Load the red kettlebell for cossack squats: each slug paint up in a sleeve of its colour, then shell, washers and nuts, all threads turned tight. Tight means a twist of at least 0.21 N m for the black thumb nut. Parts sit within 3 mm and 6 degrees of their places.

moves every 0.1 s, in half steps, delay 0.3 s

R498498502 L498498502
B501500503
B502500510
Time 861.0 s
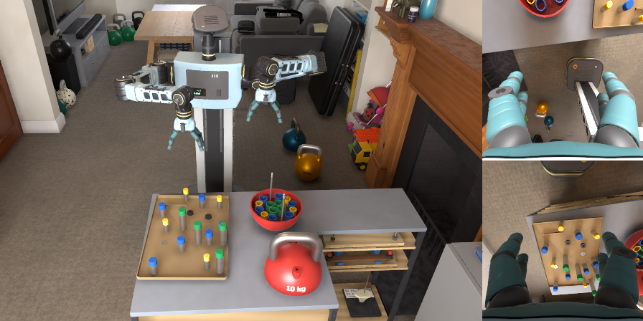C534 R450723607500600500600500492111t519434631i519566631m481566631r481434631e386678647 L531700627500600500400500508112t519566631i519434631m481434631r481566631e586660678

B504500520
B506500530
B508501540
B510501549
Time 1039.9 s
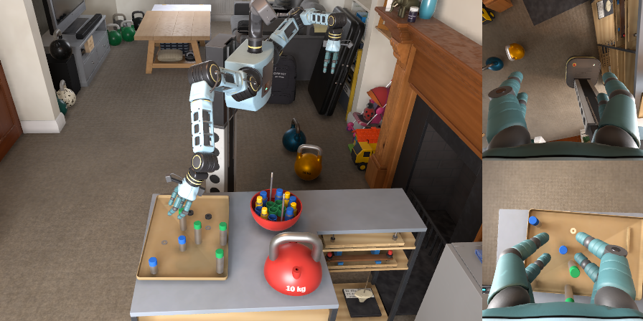C534 R449737524451587496491500600038t519473631i519527631m481527631r481473631e473637583 L617683731500600500469500405112t519566631i519434631m481434631r481566631e581643796

R502616498500458498500
R502628498500456498500
R502616500500464500500
R502594502500474500500
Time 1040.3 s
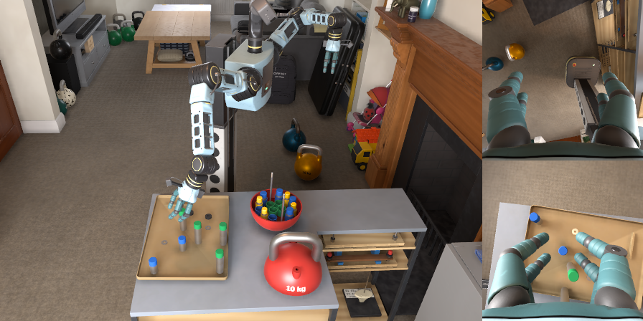C534 R448746524453587489477500597038t519473631i519527631m481527631r481473631e474641579 L617683731500600500469500405112t519566631i519434631m481434631r481566631e581643796

R503558504
R501528504
hold
R498502502500498498500
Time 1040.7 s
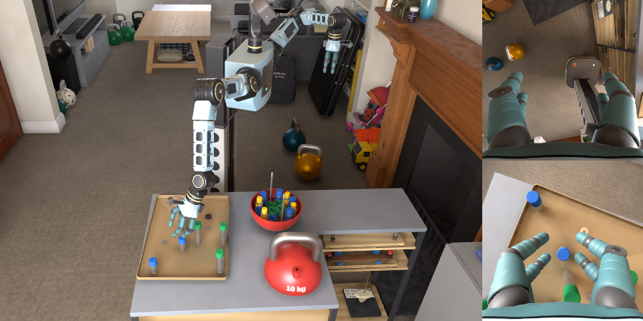C534 R449762523455588481460499592038t519473631i519527631m481527631r481473631e477649574 L617683731500600500469500405112t519566631i519434631m481434631r481566631e581643796

hold
hold
hold
hold
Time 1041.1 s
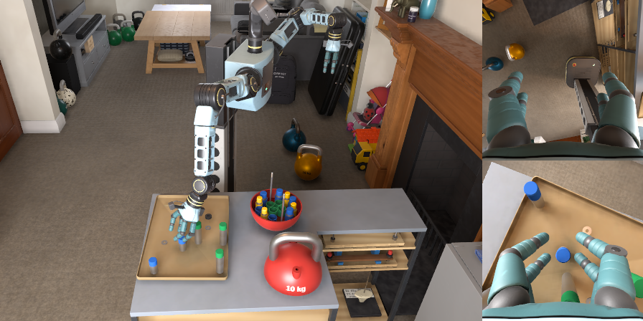C534 R449766523456588480458500591038t519473631i519527631m481527631r481473631e478652573 L617683731500600500469500405112t519566631i519434631m481434631r481566631e581643796

R498510502
R498522502
R498534502
R498536500
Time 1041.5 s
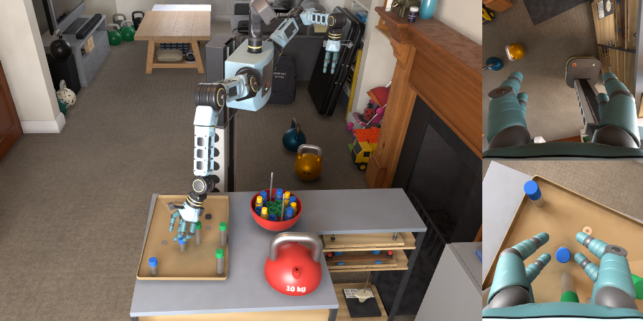C534 R449766523457588480457500590038t519473631i519527631m481527631r481473631e478652573 L617683731500600500469500405112t519566631i519434631m481434631r481566631e581643796

R498526500
hold
hold
hold
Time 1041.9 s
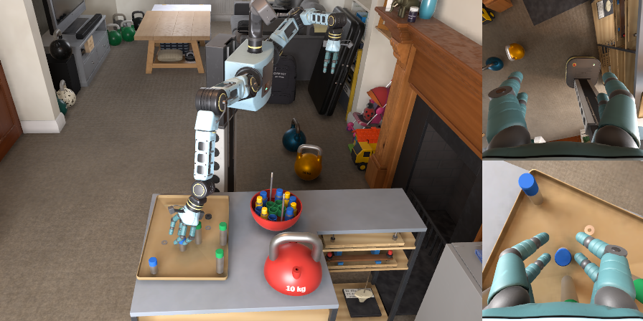C534 R449772523457588480457500590038t519473631i519527631m481527631r481473631e480657571 L617683731500600500469500405112t519566631i519434631m481434631r481566631e581643796

hold
Rm500491500r500509500
hold
hold
hold
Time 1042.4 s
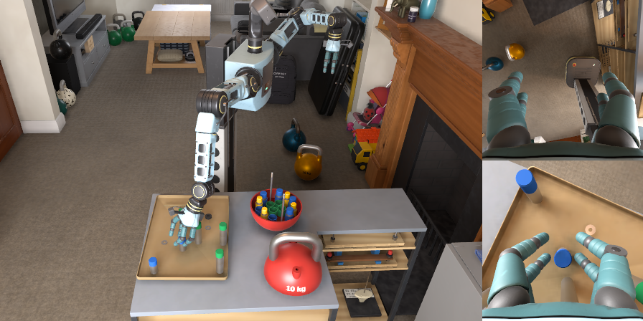C534 R449772523457588480457500590038t519473631i519527631m481526632r481474631e480657571 L617683731500600500469500405112t519566631i519434631m481434631r481566631e581643796

Rm500494499r500504500
Rm500492497r500506500
Rm500490496r500508499
Rm500489496r500510499
Rm500488496r500512497
Rm500487496r500513496
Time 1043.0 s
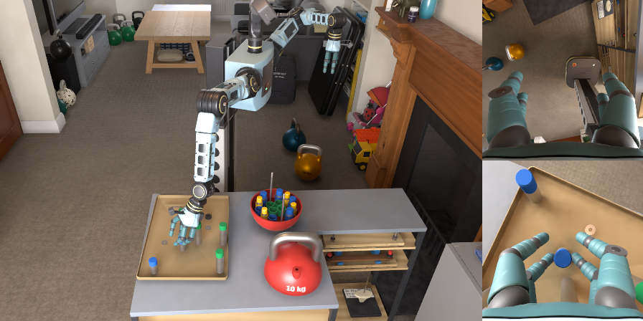C534 R449772523457588480457500590038t519473631i519527631m481520632r481480632e480657571 L617683731500600500469500405112t519566631i519434631m481434631r481566631e581643796

hold
hold
R498476500
R498452500e483462517
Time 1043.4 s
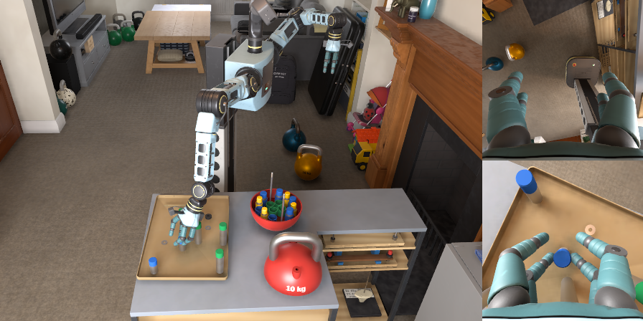C534 R449772523457588480457500590038t519473631i519527631m481519631r481480632e480657571 L617683731500600500469500405112t519566631i519434631m481434631r481566631e581643796

R498426500e477442527
R499416504e475438531
R501432504e483452526
Re490474514
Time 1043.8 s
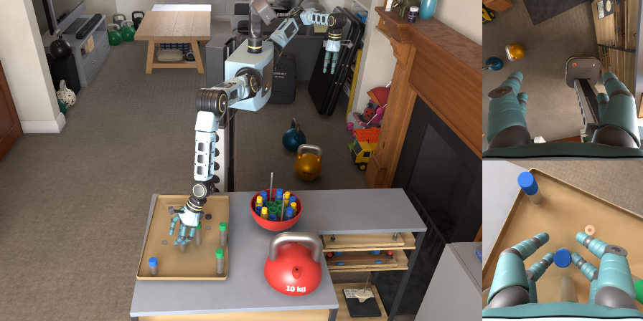C534 R448769523457588480457500590038t519473631i519527631m481520631r481481632e478652573 L617683730500600500469500405112t519566631i519434631m481434631r481566631e581643796

hold
hold
hold
hold
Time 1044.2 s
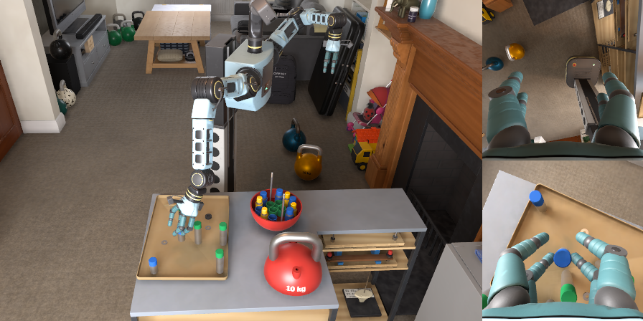C534 R449759523457588480457500590038t519473631i519527631m481520631r481481632e476647576 L617683731500600500469500405112t519566631i519434631m481434631r481566631e581643796

R501466504
R503438506500504500500
R514412512500512500500
R528406521500522500500
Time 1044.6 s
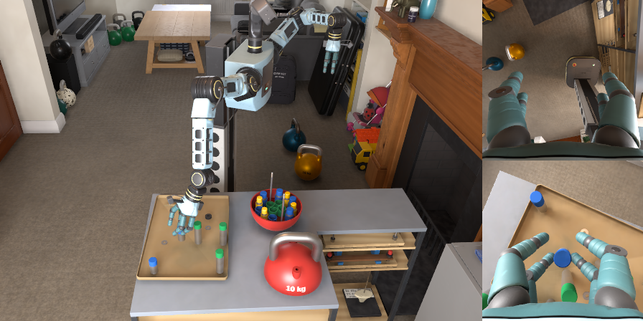C534 R449759523457588480457500590038t519473631i519527631m481520631r481481632e476646576 L617683731500600500469500405112t519566631i519434631m481434631r481566631e581643796

R556416536500540500500
R580434548500558500500e510464519
R603462560500576500500e516486499 L500500502
R617484567502586500500
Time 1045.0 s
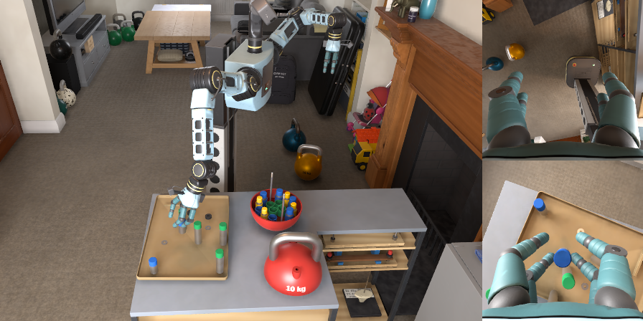C534 R450748524456588482462500592038t519473631i519527631m481520631r481481632e475639580 L617683731500600500469500405112t519566631i519434631m481434631r481566631e581643796

R624498572502590500500
R626506574502590500500
R628508573502590500500
R628510573502590500500
